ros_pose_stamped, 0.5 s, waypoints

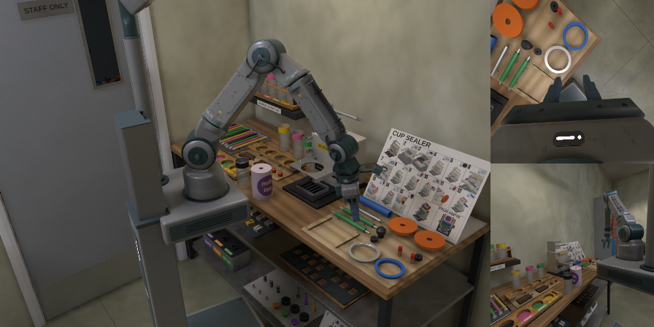R 422 -363 972, 16 -11 -98, -57 -82 0, 42. Base. Camera -336 -1347 1785, 34 82 -46, 91 -41 -7
pose: {position: {x: 0.4220, y: -0.3634, z: 0.9720}, orientation: {x: 0.950, y: -0.295, z: 0.095, w: 0.029}}
gripper: {position: 0.0420}
base: {forward: 0.0000, left: 0.0000, turn_left: 0.000}

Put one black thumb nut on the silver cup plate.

pose: {position: {x: 0.4210, y: -0.3633, z: 0.9723}, orientation: {x: 0.950, y: -0.295, z: 0.095, w: 0.029}}
base: {forward: 0.0304, left: 0.0025, turn_left: 0.177}
